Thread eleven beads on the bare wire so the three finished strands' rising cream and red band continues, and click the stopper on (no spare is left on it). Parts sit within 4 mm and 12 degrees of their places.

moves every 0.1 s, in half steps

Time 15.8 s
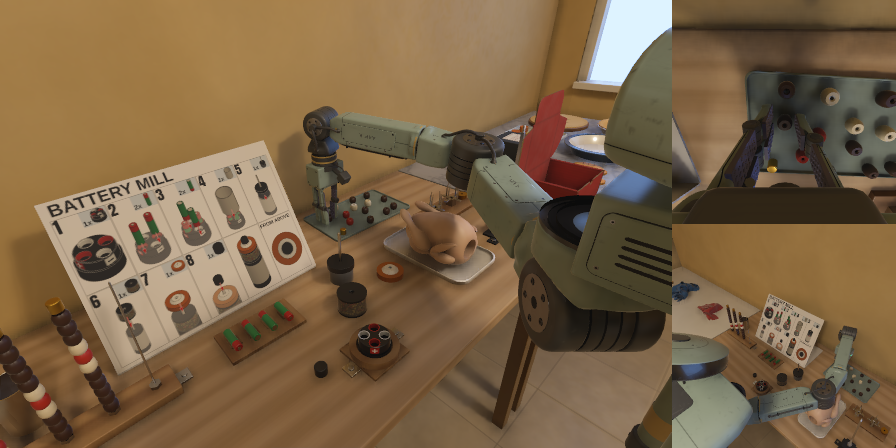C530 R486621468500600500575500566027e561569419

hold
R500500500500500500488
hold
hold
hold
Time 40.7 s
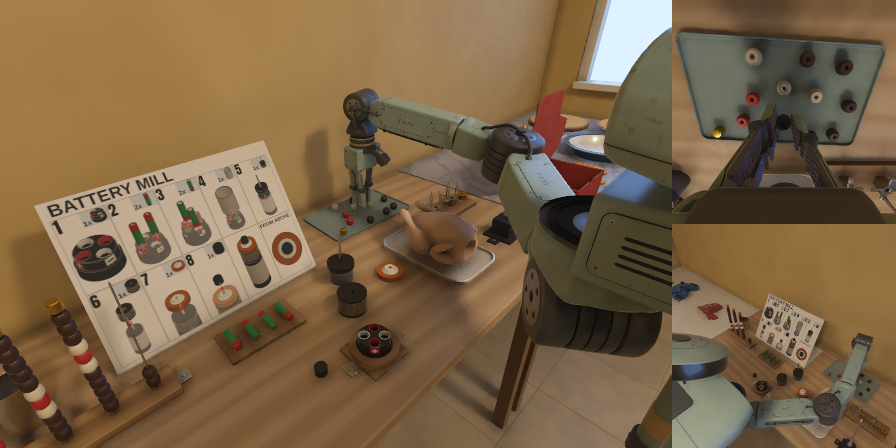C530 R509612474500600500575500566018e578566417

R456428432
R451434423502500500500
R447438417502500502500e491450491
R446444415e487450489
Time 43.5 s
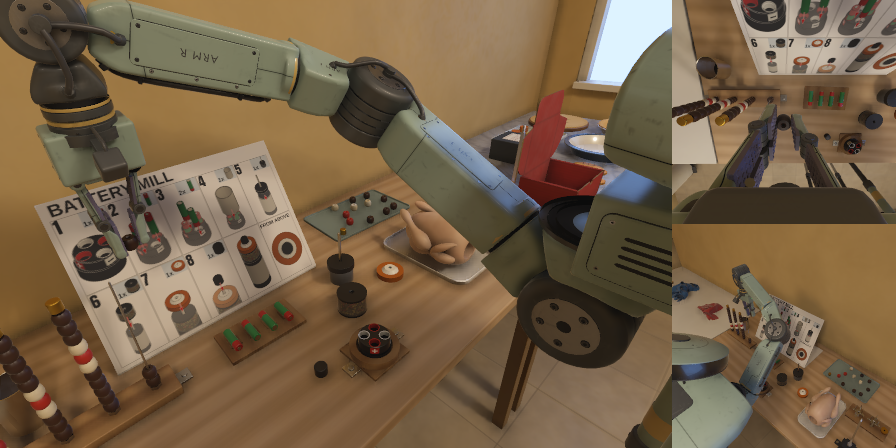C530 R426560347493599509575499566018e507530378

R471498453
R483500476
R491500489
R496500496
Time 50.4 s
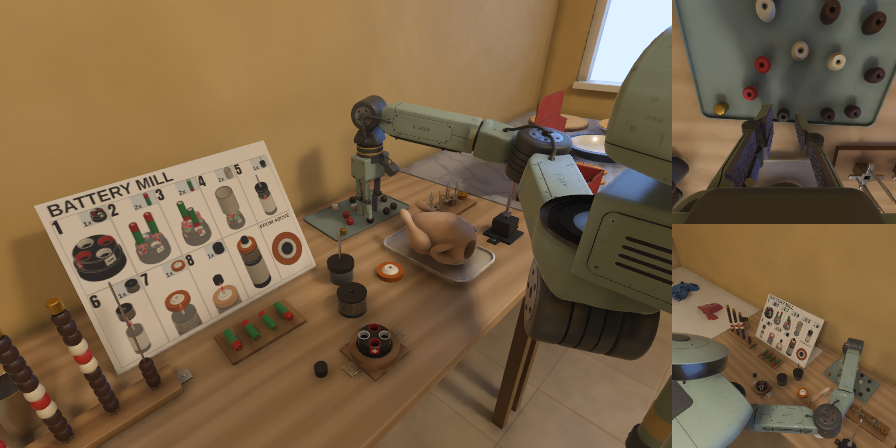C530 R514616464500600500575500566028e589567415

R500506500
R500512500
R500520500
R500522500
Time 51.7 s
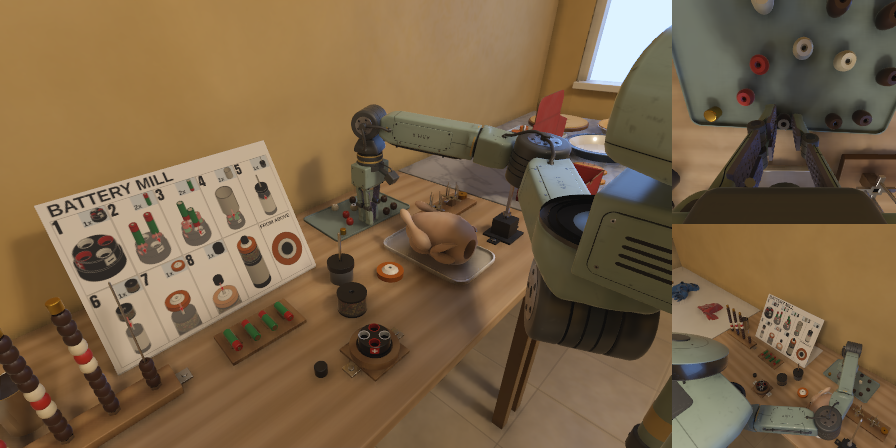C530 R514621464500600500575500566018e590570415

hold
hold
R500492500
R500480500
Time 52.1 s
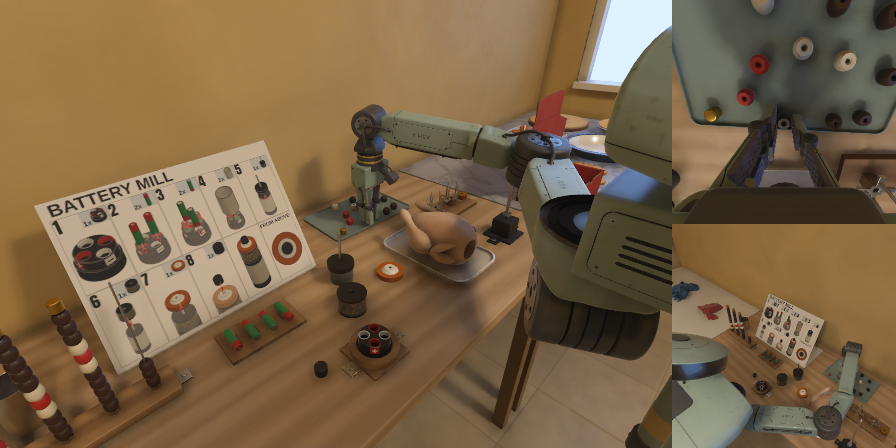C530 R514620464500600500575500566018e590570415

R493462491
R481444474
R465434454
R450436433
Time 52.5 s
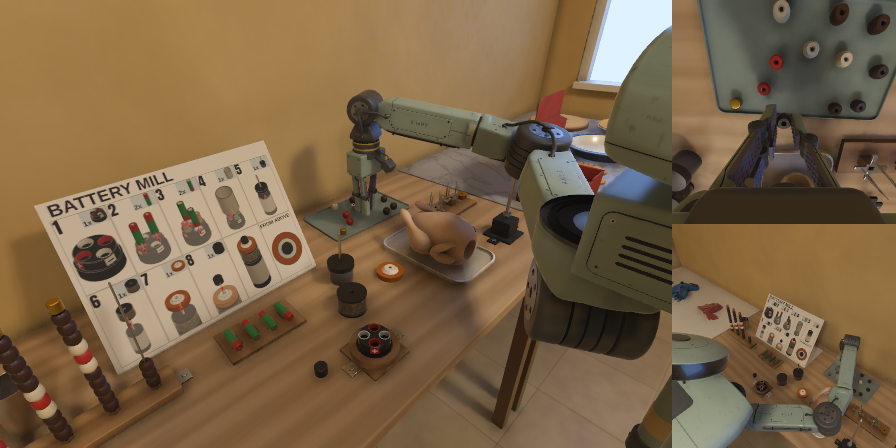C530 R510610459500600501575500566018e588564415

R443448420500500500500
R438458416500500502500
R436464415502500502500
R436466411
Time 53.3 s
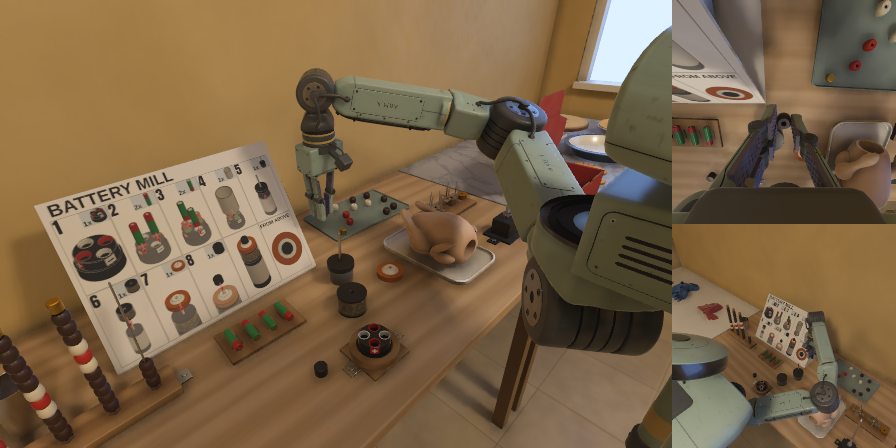C530 R484594424498600503575499566018e573553415

R436466413500500502500
R434464411502500504500
R436464413
R436462413
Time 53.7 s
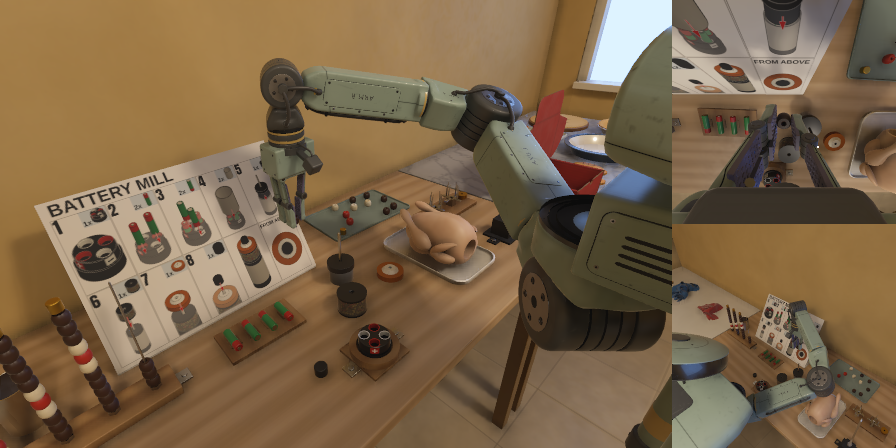C530 R470586406497600505575500566018e560547413

R436462413500500502500
R438464414
R438464412502500504500
R436464413
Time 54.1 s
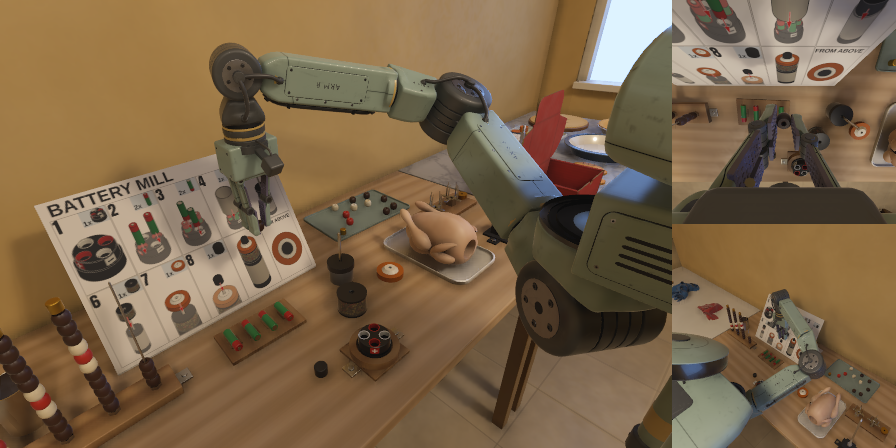C530 R457579388496600506575500566018e544540408

R436464413
R436466415500500502500
R436466415502500504500
R436464411
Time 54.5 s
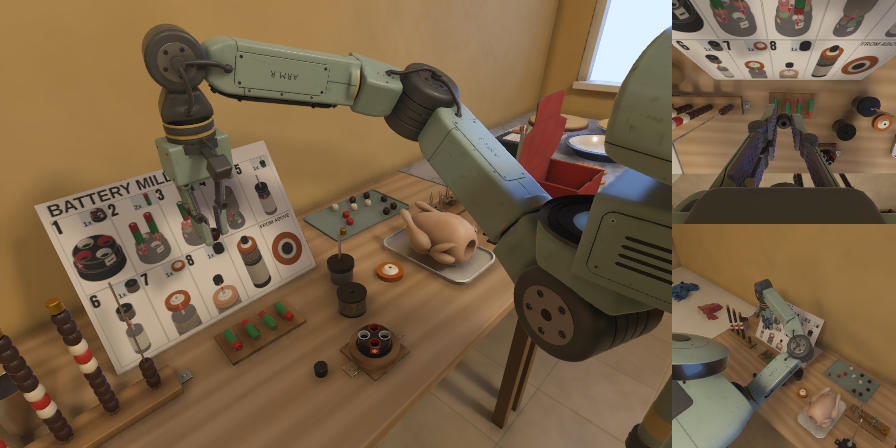C530 R443571370494600507575500566018e527535399

R436464413e421490438
R436464411502500504500e416502435
R436466415
R443470420
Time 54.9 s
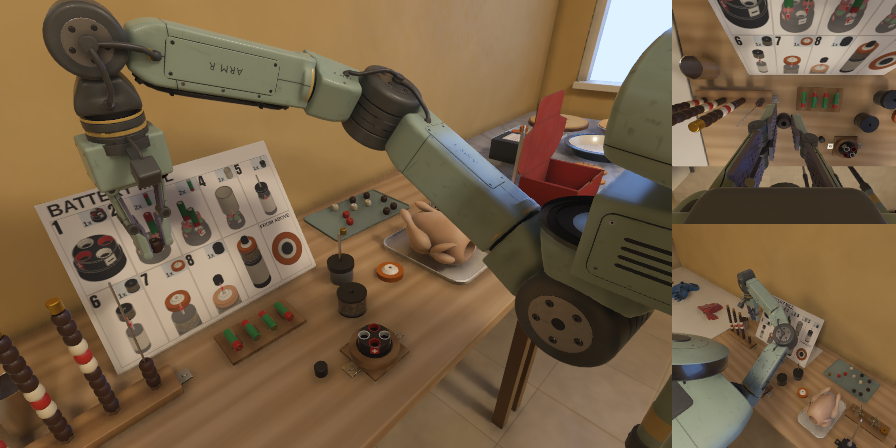C530 R430564352493599508575500566018e510534385

R452474433
R464480450502500502500
R476486468
R486494483
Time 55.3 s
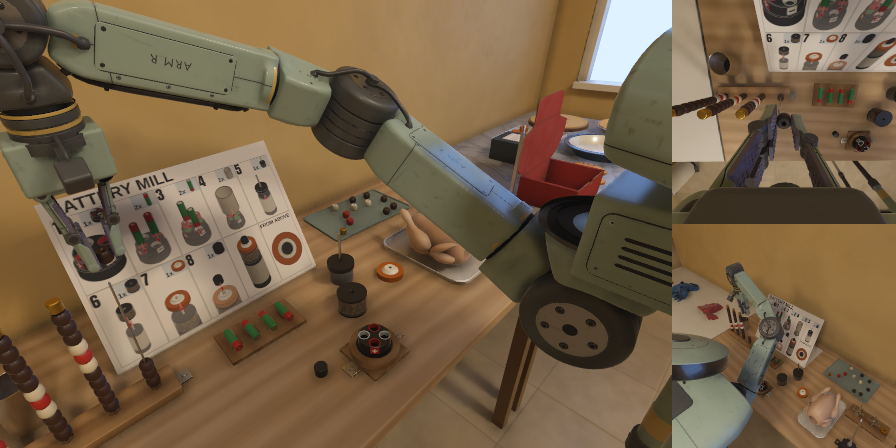C530 R422559341493599509575499566018e501532373

R493498493
hold
hold
hold
R500512500496500498500
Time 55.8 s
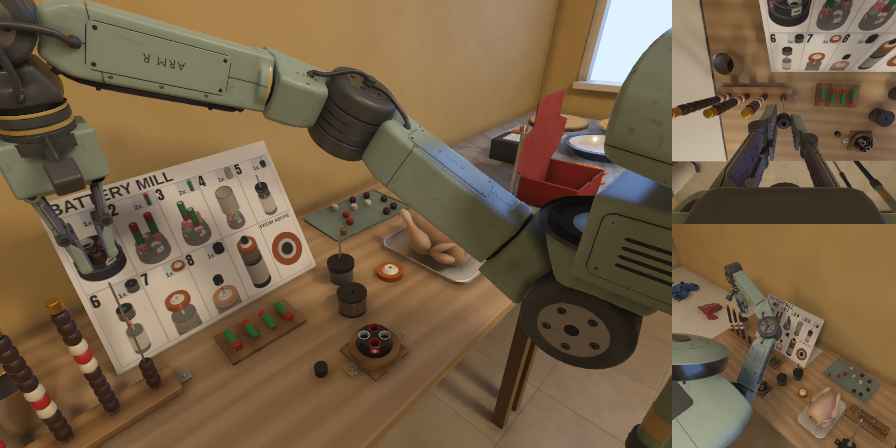C530 R421559340492599509575500566018e501532372

R500524498491500493500
R500534500487500489500
R498536502487500489500
R498534502491500491500
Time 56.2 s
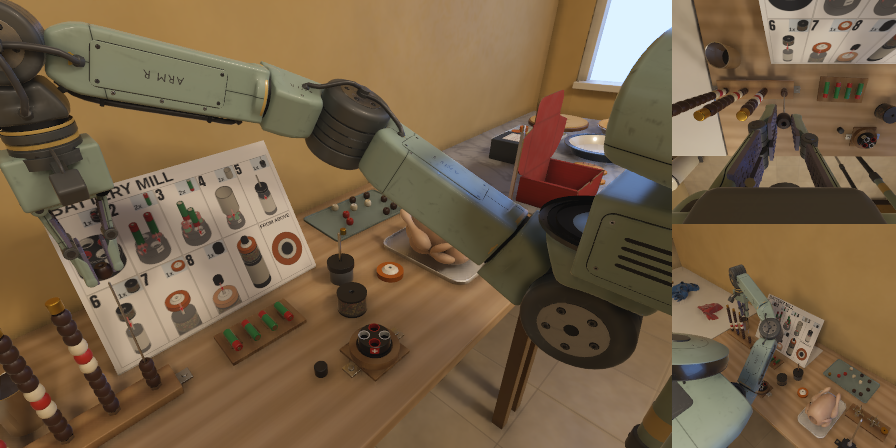C530 R421565340498600501575500566018e499536374

R500530500498500496500
R502538498505500506500
R502552500511500513500
R502560498520500516500
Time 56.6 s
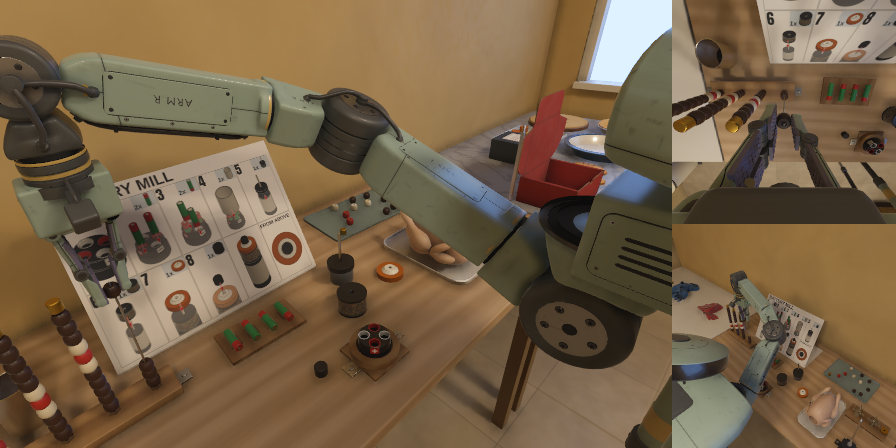C530 R421574340496600504575500566018e500539378

R502562498525500521500
R504566496527500523500e515506525
R504566498525500523500e505524524
R502568496525500523500e500526518
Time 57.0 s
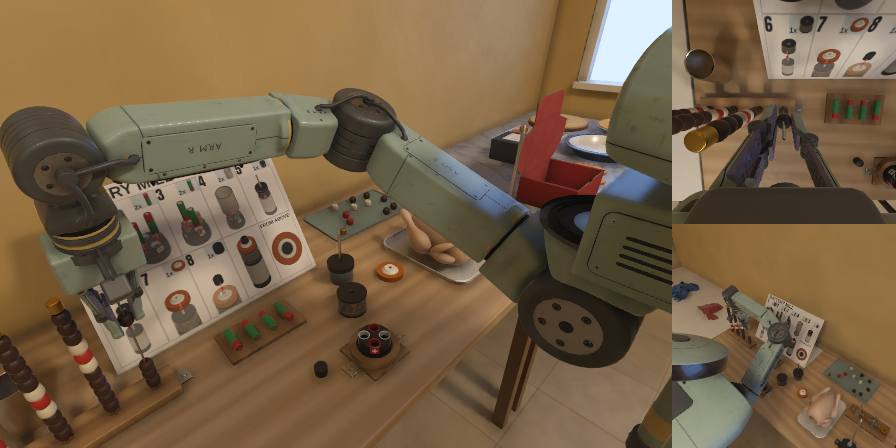C530 R422587339481595523575500566018e503541383

R502564498525500523500e499516510
R504562498518500516500
R502560498509500507500
R500548500502500502500
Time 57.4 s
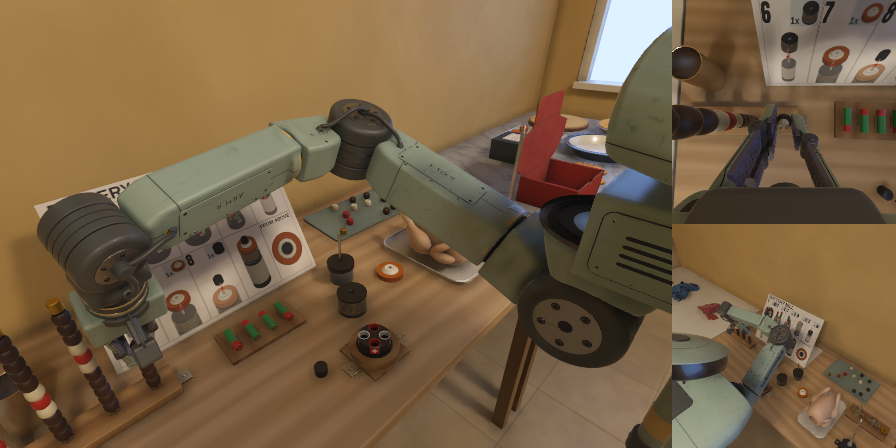C530 R422600339470589534575500566018e502545384

R500532500500498500510
hold
R500504500500500500500
hold
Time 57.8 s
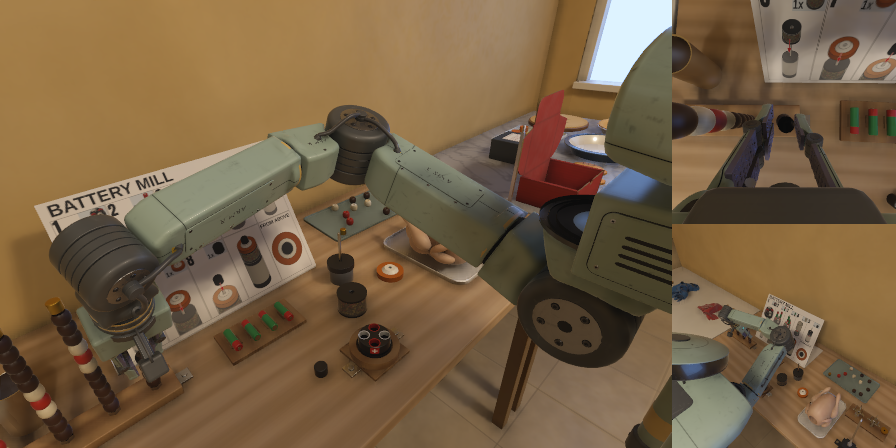C530 R422604339470589534575500566028e502547385

hold
hold
R509498491
R520498480
R538494466
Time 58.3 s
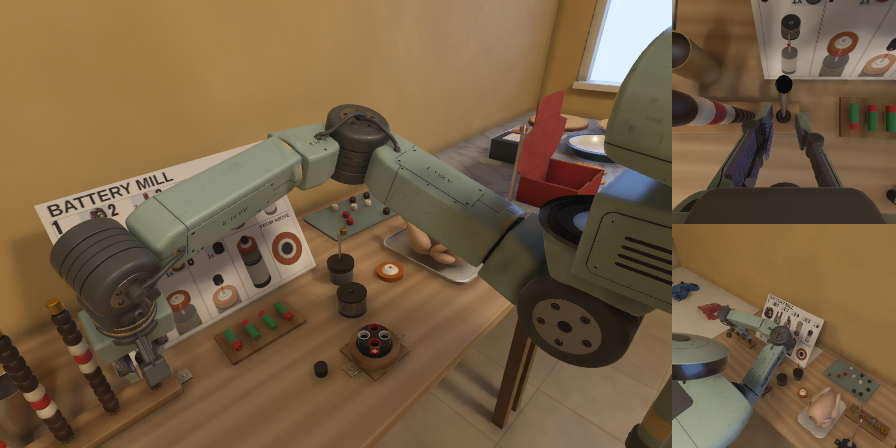C530 R424604337470589535575500566028e501546384

R556490464
R573484484
R580478517498502498500
R578472552496502496500
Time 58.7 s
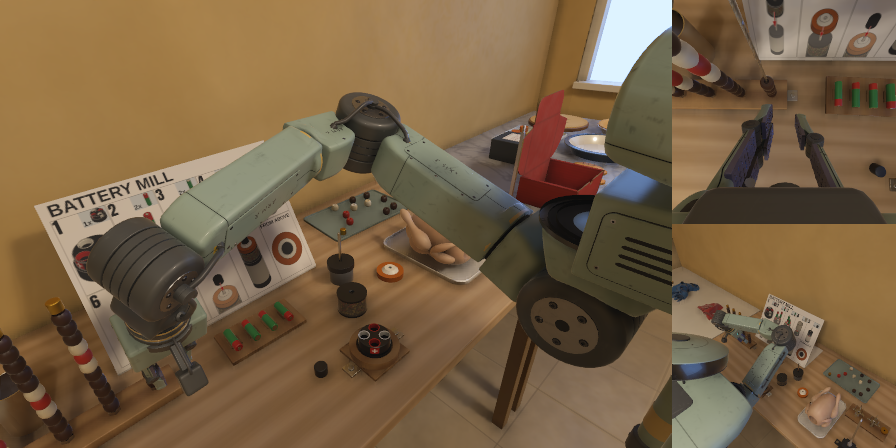C530 R438601334469589534575500566028e507542388

R569470575495504494500
R562472592495504494500e590502568
R557474596495504494500
R551478601495504492500
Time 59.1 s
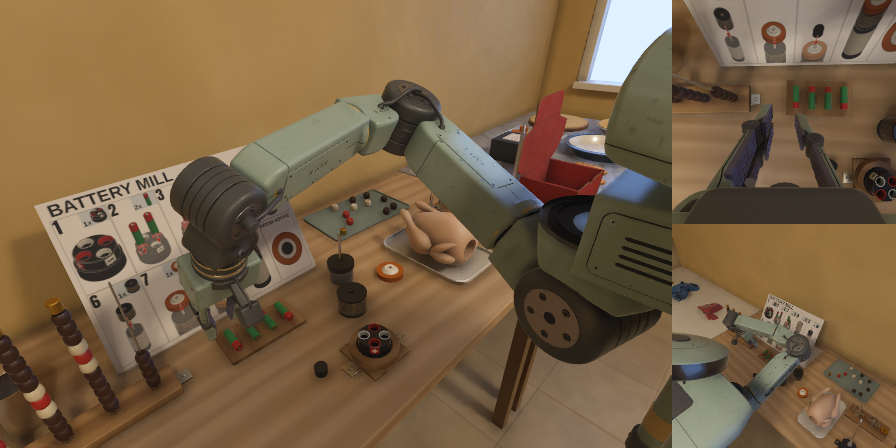C530 R451595350472591532576501564028e525542401

R550482603495504492500
R550486603495504494500
R550488603495504494500
R547490601495504494500
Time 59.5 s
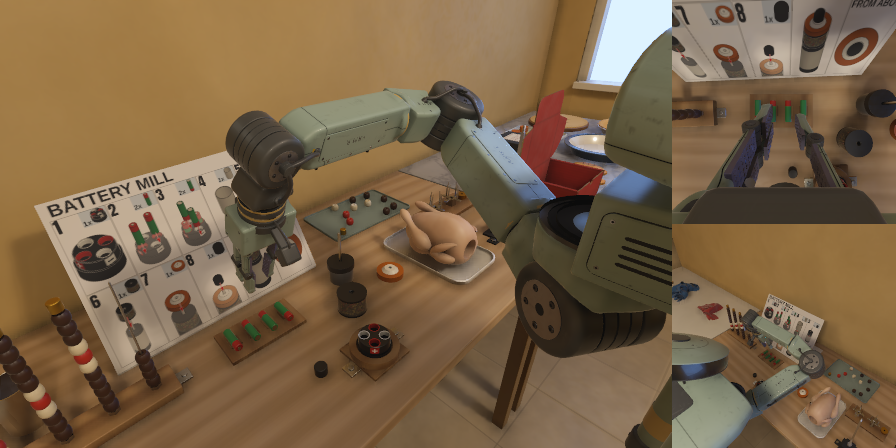C530 R462592371477593529578500563028e545545410

R548492605495504494500
R546494604496504496500
R546496604496504496500e578534517
R543498602495502494500
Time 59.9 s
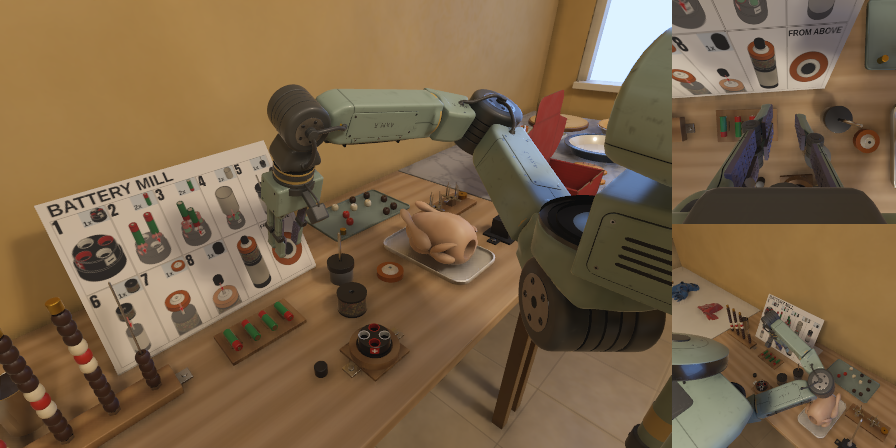C530 R472590392480595526579501561028e564551415

R544500604495502494500
R544502604496504496500
R542506604496504496500
R540510606495504494500
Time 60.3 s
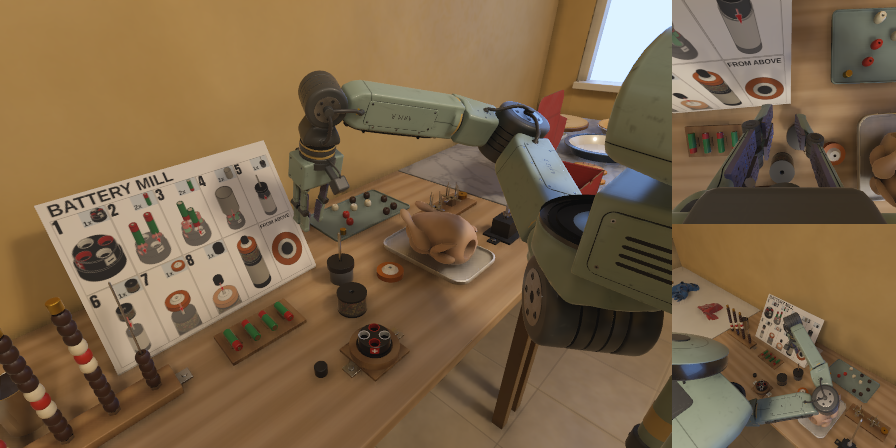C530 R481591414483596522581501559028e577557416

R538514608497504494500
R534518605498504496500
R532522605496504496500
R532524603496504496500
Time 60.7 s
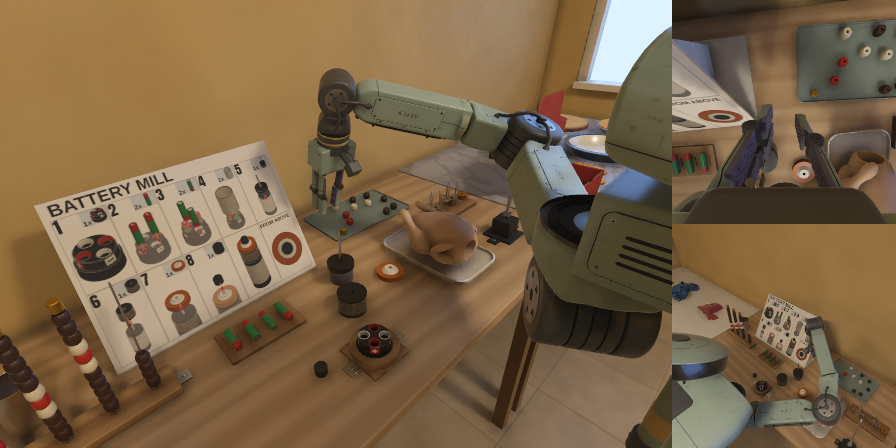C530 R489594436487597519582500557028e583561416

R530526605496502496500
R528530606498502496500
R525532602498504496500
R523534602496504496500
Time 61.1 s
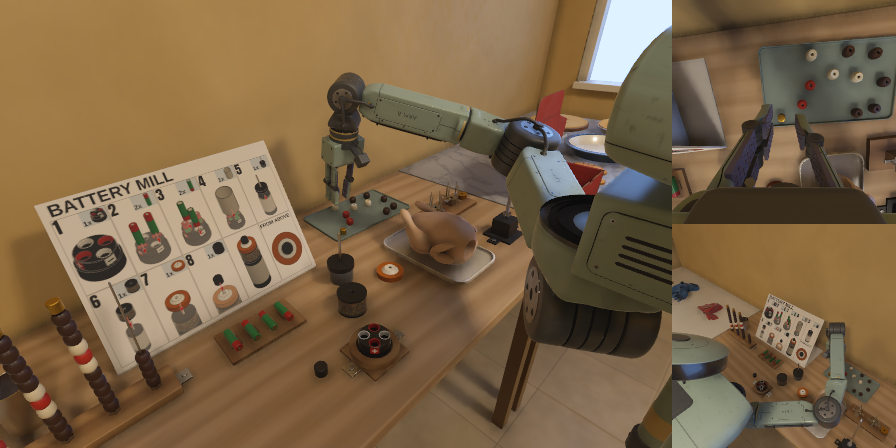C530 R495600457490598515583500555028e583564416

R522536604496504496500
R522540604498504496500
R519540600498502496500
R517540597498502496500
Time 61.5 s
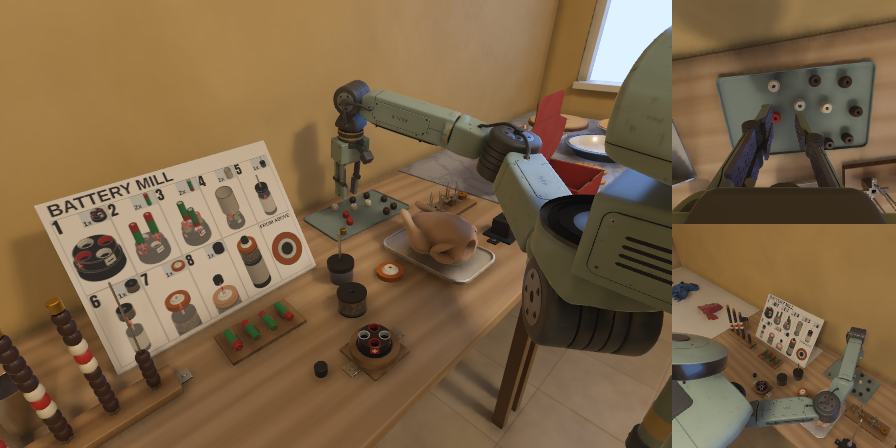C530 R500608479492599511584501553028e575567418

R511536583498502496500
R509528563
R505520546500502498500
R501512528
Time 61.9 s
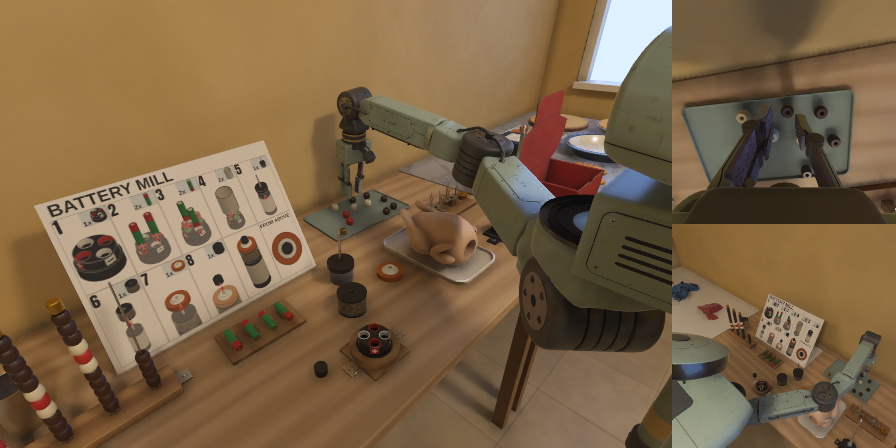C530 R503615493494599508585500552028e563569419

R498506514
R499502506
hold
hold
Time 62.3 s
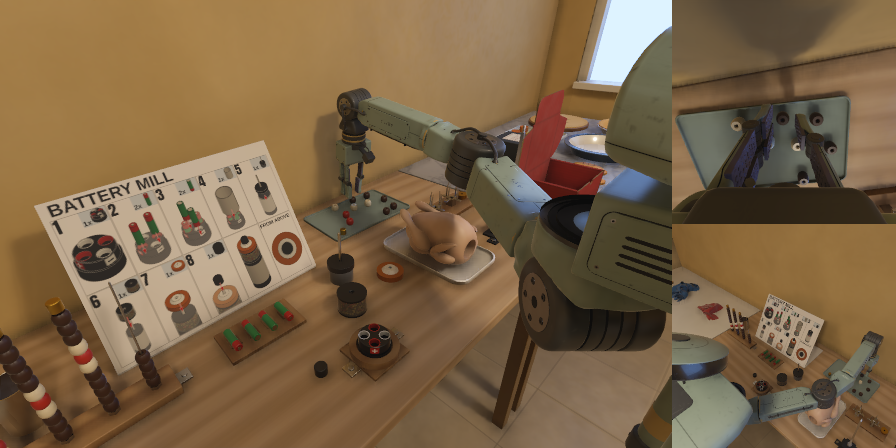C530 R503616495495599509585500552028e561569419

hold
R502504498
R502512496
R502520496
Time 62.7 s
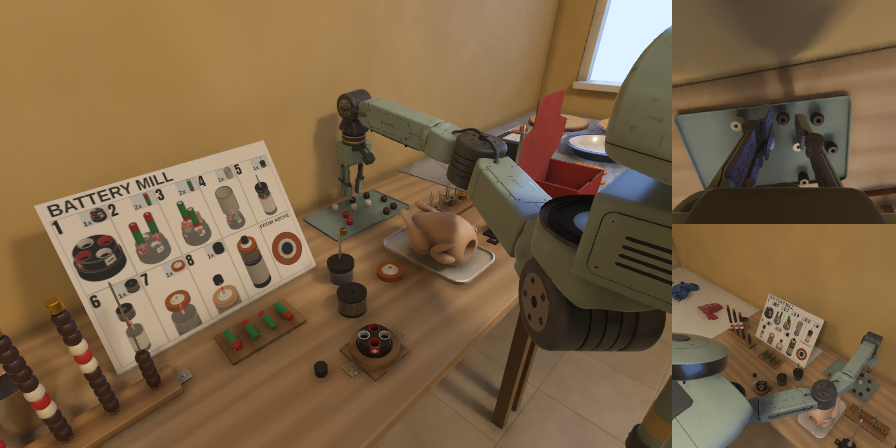C530 R503617494495599509585500552028e562569419

R500522498
R500518500
R500512500
hold
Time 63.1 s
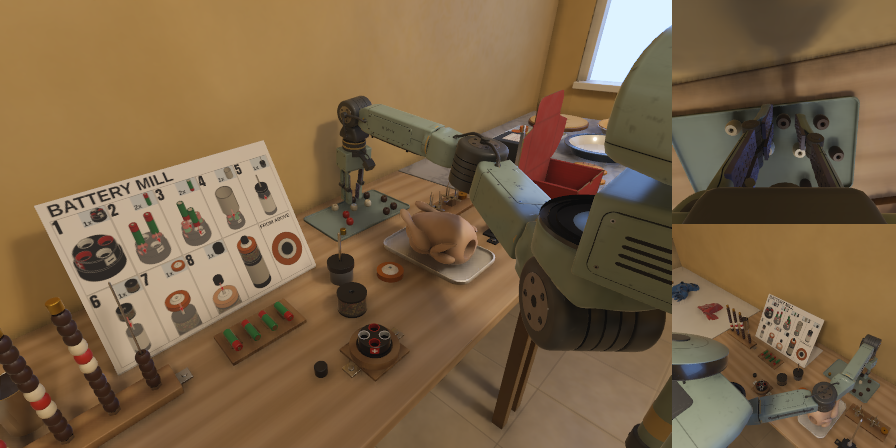C530 R503620494495599509585500552028e563571419

hold
R500500500500500500487
hold
hold
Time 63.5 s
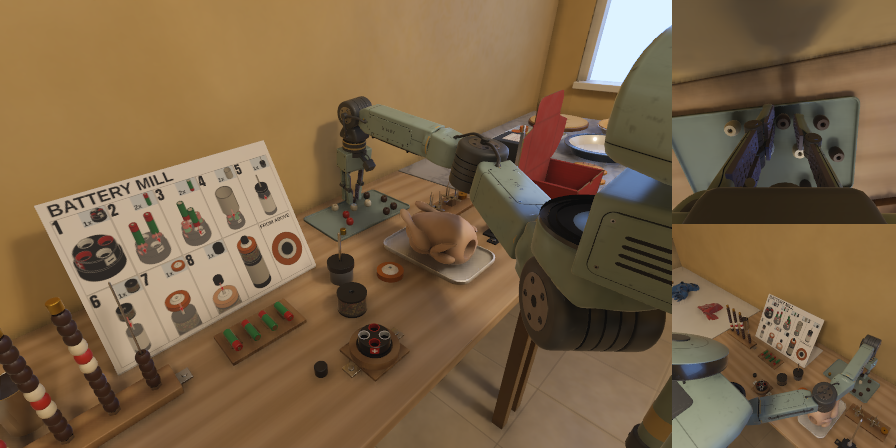C530 R503621494495599509585500552021e563571419

hold
R500498500
R500488498
R499474494500500500497
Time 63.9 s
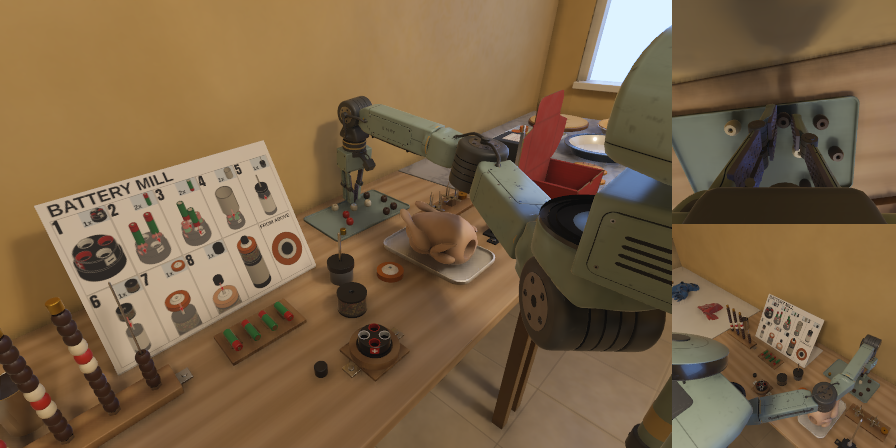C530 R503620494495599509585500552018e563571419

R498454478
R493438456
R492436428e548482497
R490442411500498502500
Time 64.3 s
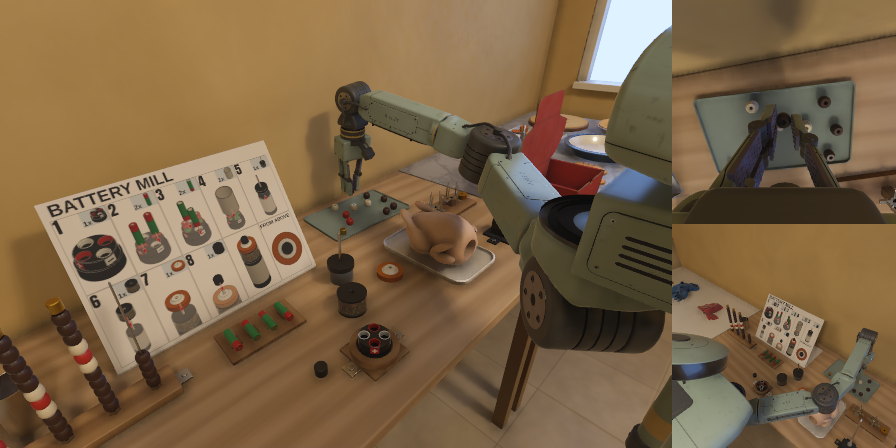C530 R502609486495599510585499552018e569566418

R489452399500496502500
R487456397
R482462393500498500500
R476462396500496500500
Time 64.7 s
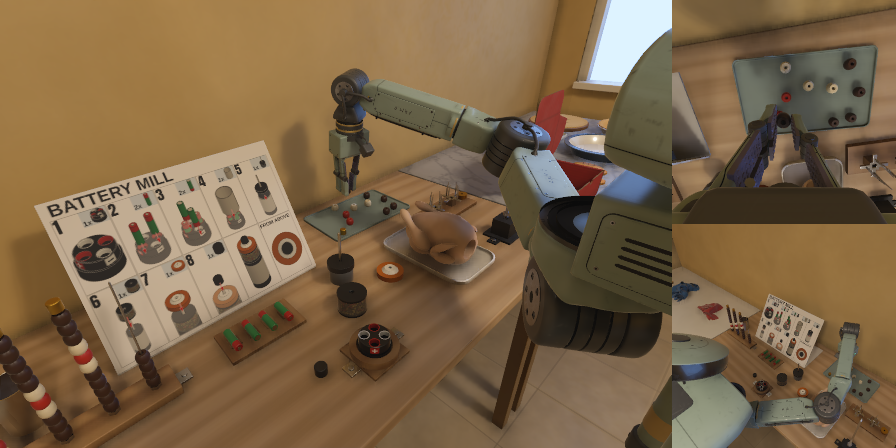C530 R499599464494599511584499554018e580563417

R471464399e515456488
R465466399498496502500e505452489
R458466396
R455468400498498502500
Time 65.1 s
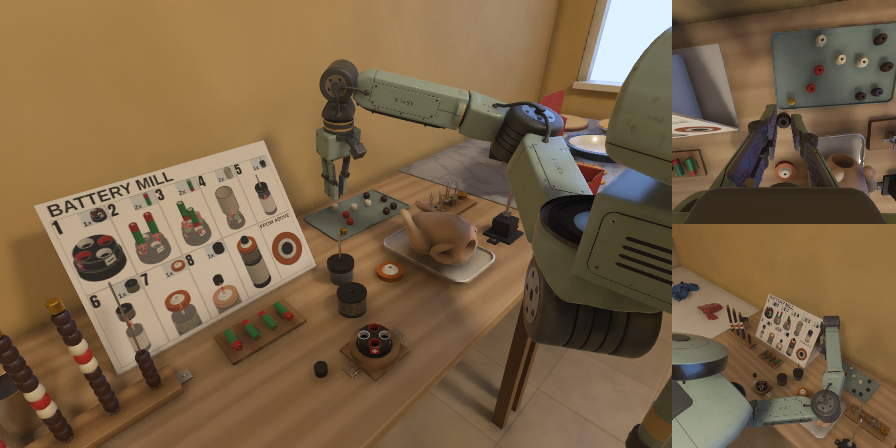C530 R492592444493599512583500556018e581555415

R447466401500496500500
R445468405500496500500
R439468406500496502500
R438470410
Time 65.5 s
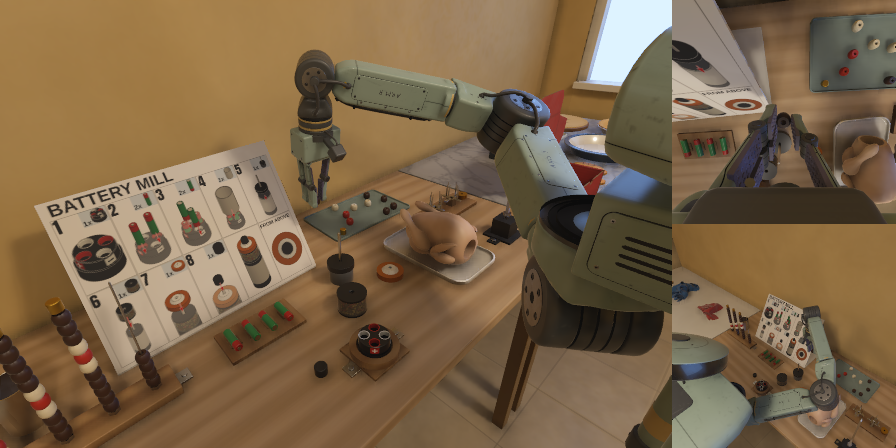C530 R481585424492599513582499558018e573550414

R436470409500496502500
R436472413
R436472413500496502500
R434472411500496502500e420486485
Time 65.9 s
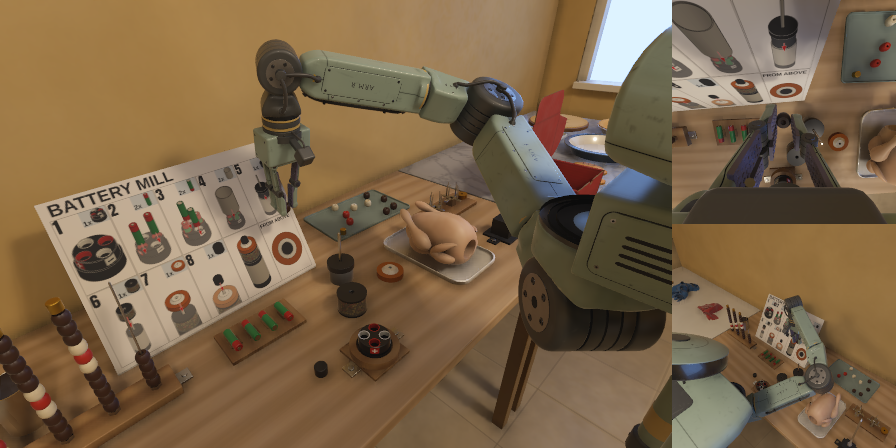C530 R467579406491599513580500560018e559544412

R434470409502496502500e417488481
R438472412
R438472410500498502500
R440474410500496502500
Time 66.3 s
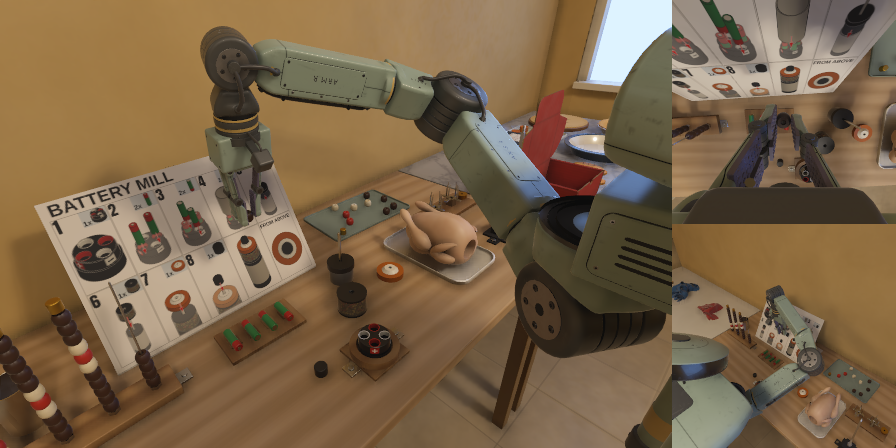C530 R453573387490599514579500561018e541540407

R438474410500496502500
R438472408502496502500
R439472408502496502500
R440472410
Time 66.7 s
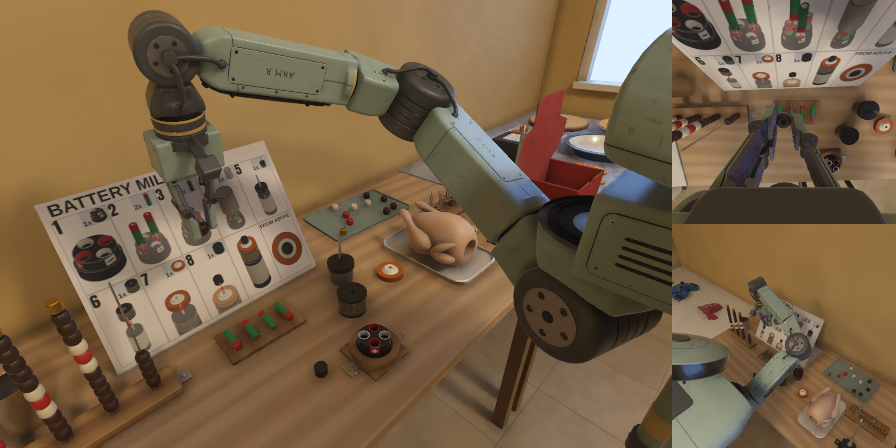C530 R440568368489598515577499563018e525535397

R440474410500498504500
R442474410500496504500
R446476413
R451478423502496502500
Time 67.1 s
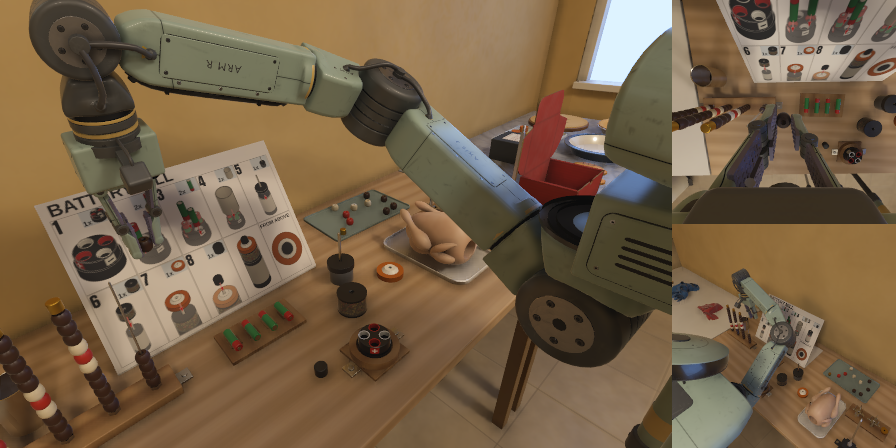C530 R428562350488598515576500565018e510531383

R461482440
R471486457
R483492476
R492496487
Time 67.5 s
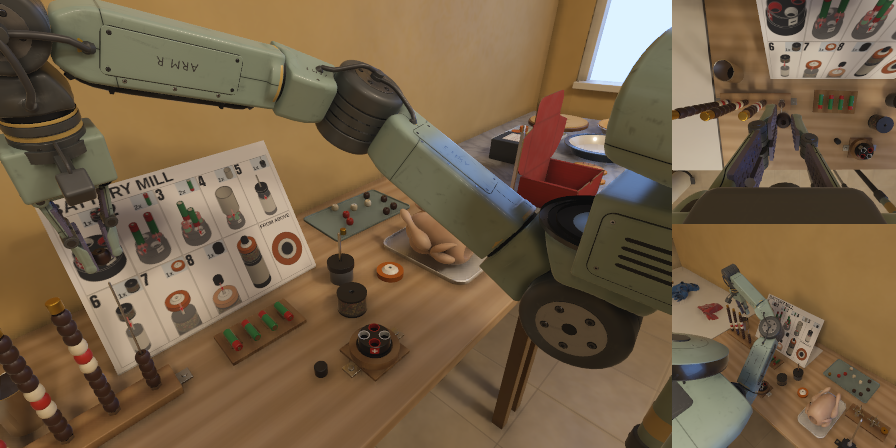C530 R422559341487598516575499566018e503530374

hold
R498500498
hold
hold
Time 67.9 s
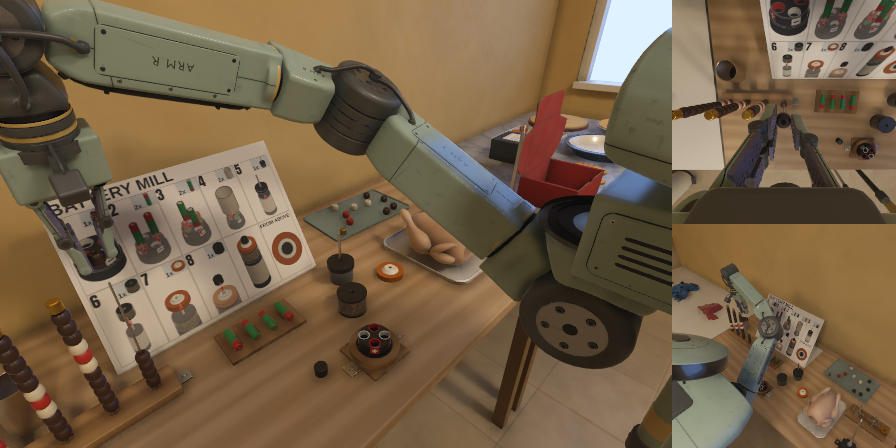C530 R421559340487598516575500566018e503530373

R502512500496500498500
R502522500491500493500
R500534502489500489500
R498536502487500487500
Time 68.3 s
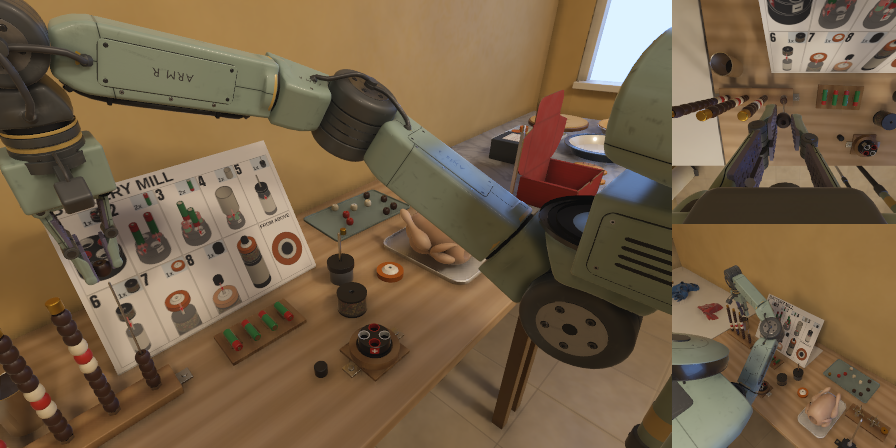C530 R421564340492599510575500566018e502533374

R498534502
R500530502
R502538500504500504500
R502552498509500509500
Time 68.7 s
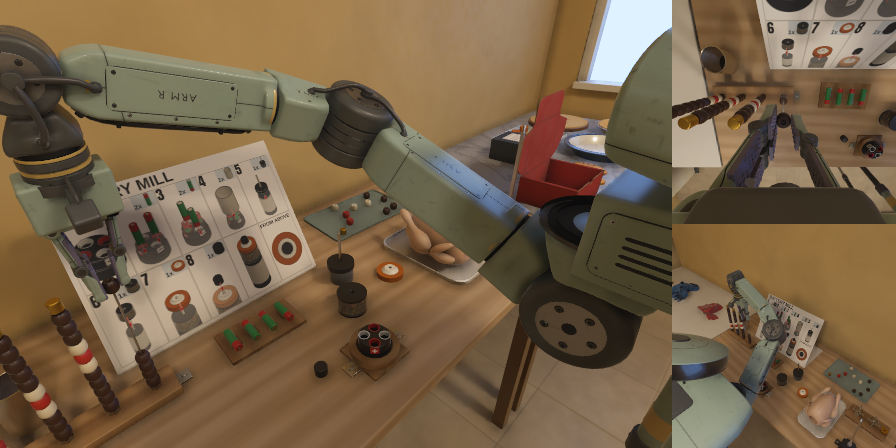C530 R421572340492599509575500566018e501537377

R502568498516498514500
R502574498522500520500e511520529
R504576498527500523500e503530526
R502576496525500523500e500526520
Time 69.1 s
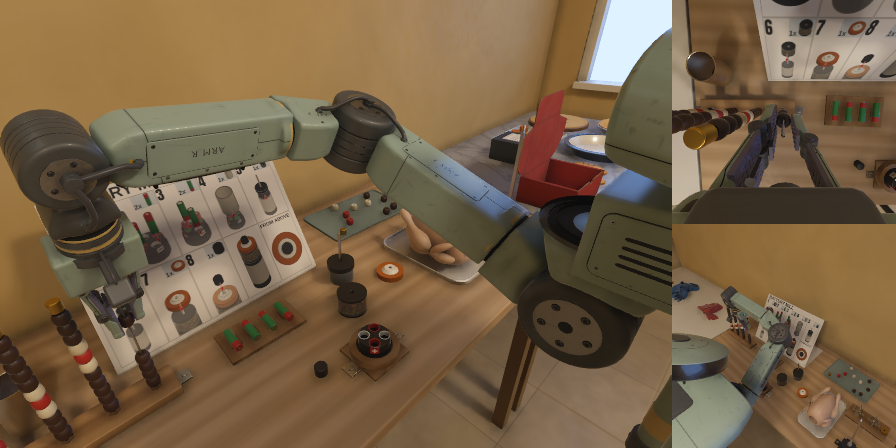C530 R422587340478594525575500566018e503541382

R502570498522500520500e501516512
R502564498518500516500
R502548498511500509500
R500528498502500504510
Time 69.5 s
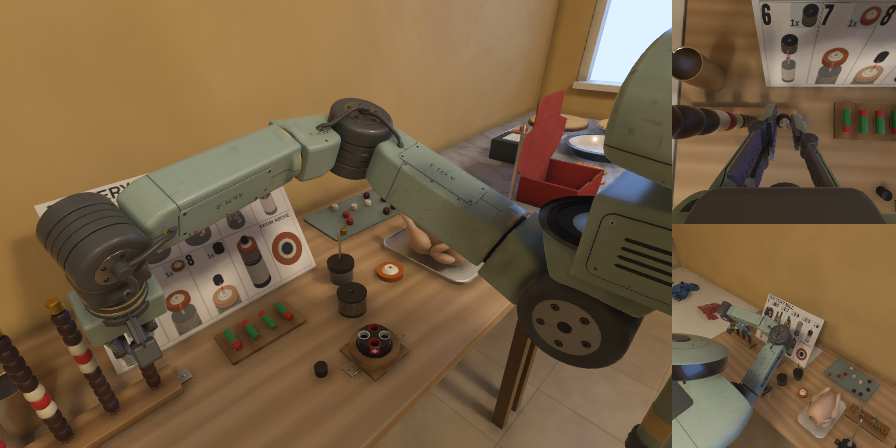C530 R422599339470589535575500566018e502544384

R500512500
hold
hold
hold
hold
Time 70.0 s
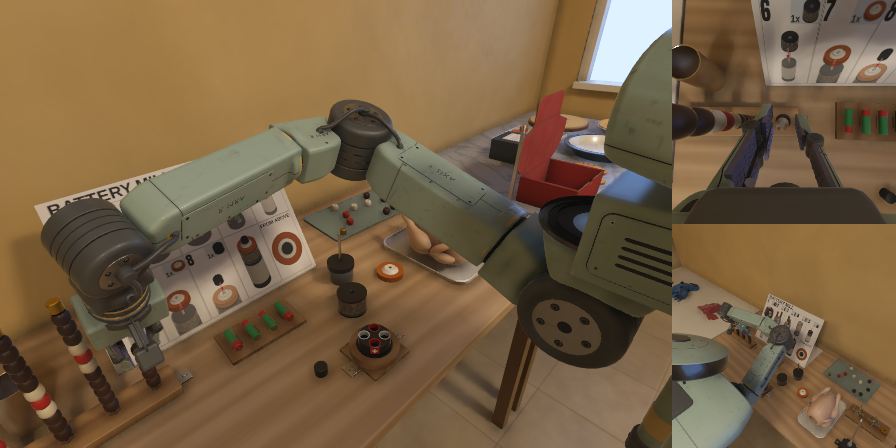C530 R422600339470589535575500566028e502545384

R509496491
R518488480
R537476468
R552468462
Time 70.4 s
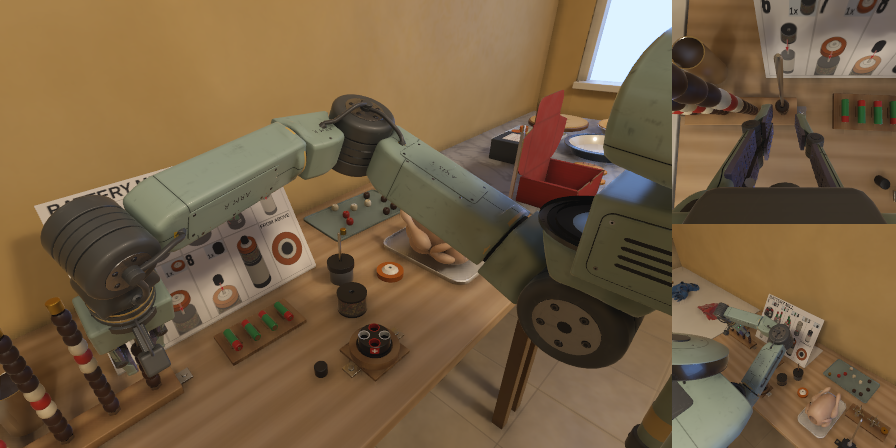C530 R427596334469589535575500566028e503543384

R567462485e516502520
R575460520500502498500e533510543
R571464559495508494500e555504558
R567466581493512493500e574498564
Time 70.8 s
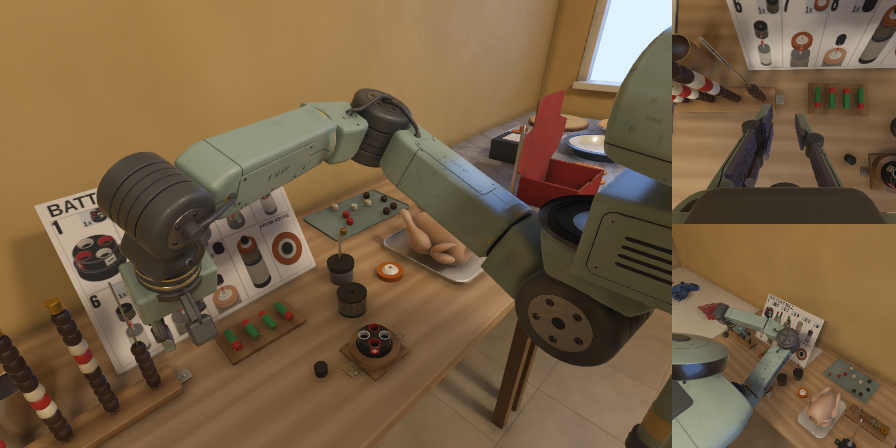C530 R442588340472590534577501564028e510542391

R559472596493512493500
R553478601493512493500
R552482603493512493500e592496552
R552484605493512493500
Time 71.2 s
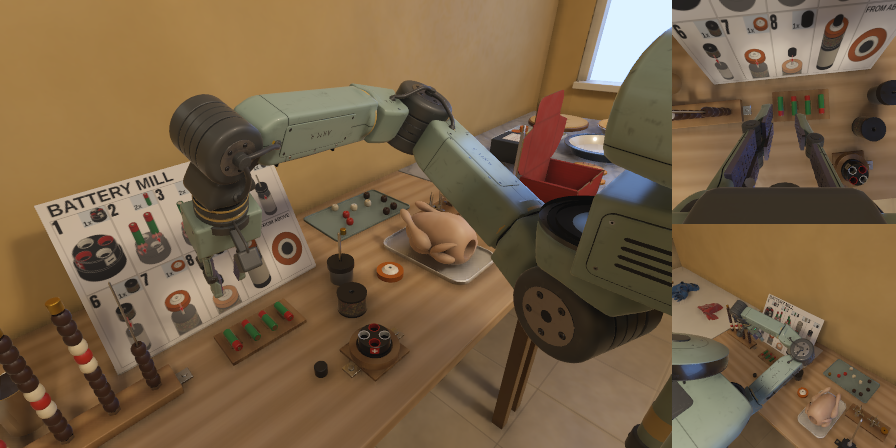C530 R453584360478593531582500557028e528542403

R552488603493512495500
R554494603493514495500
R556500602493514495500
R558504602493512495500
